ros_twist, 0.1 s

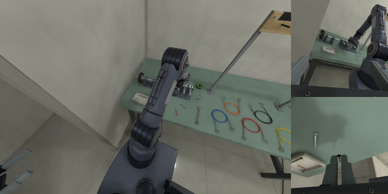R 56 -564 871, 36 45 -81, -84 54 -7, 6. L 407 90 1082, -25 -97 -7, -91 21 35, 110. Camera 2 -69 1509, 25 -55 -80, -91 -41 0

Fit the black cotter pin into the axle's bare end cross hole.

right_twist: {linear: {x: 0.097, y: -0.113, z: 0.085}, angular: {x: -1.13, y: 0.49, z: 0.10}}
right_gripper: {position: 0.004}
left_twist: {linear: {x: 0.000, y: 0.000, z: 0.000}, angular: {x: 0.00, y: 0.00, z: 0.00}}
left_gripper: {position: 0.110}
